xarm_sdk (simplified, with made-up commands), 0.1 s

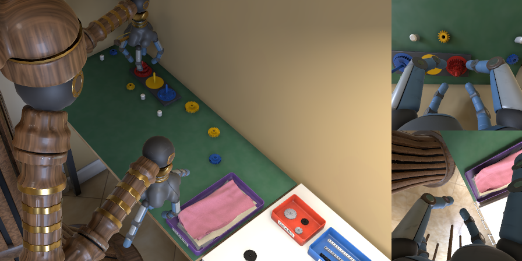R 299 -213 974, -1 5 -100, 54 -84 -5, 28, tips 0 -24 179, 146 0 157, 0 24 179, -146 0 158. L 525 554 857, 0 0 -100, -88 48 0, 71, tips 0 44 179, 46 0 179, 0 -47 178, -47 0 179. Base. Camera 21 -1018 2297, 29 59 -75, 91 -41 3
right.set_servo_cartesian([298.5, -212.7, 974.2, -177.3, -0.9, 32.7])
right.set_gripper_position(122)
right.move_thumb(0.0, -24.0, 178.6)
right.move_index(146.1, -0.1, 157.4)
right.move_middle(0.3, 23.6, 179.0)
right.move_ring(-145.8, 0.0, 157.6)
left.set_servo_cartesian([524.7, 553.9, 857.0, -179.9, 0.0, -118.4])
left.set_gripper_position(311)
left.move_thumb(0.0, 44.3, 178.8)
left.move_index(46.4, 0.1, 178.9)
left.move_middle(-0.4, -46.7, 178.4)
left.move_ring(-46.5, 0.0, 178.6)
base.move(0.0, 0.0, 0.0)

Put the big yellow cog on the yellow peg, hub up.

right.set_servo_cartesian([298.9, -212.8, 974.1, -177.2, -0.9, 32.7])
right.move_thumb(0.0, -24.1, 179.0)
right.move_index(145.8, -0.1, 157.6)
right.move_middle(0.3, 23.9, 179.2)
right.move_ring(-145.7, 0.0, 157.4)
left.set_servo_cartesian([524.9, 553.9, 857.0, -180.0, -0.1, -118.4])
left.set_gripper_position(348)
left.move_thumb(0.0, 49.6, 179.0)
left.move_index(49.5, 0.0, 178.9)
left.move_middle(-0.4, -50.1, 178.4)
left.move_ring(-49.9, 0.0, 178.6)
base.move(0.0, -0.1, 0.0)
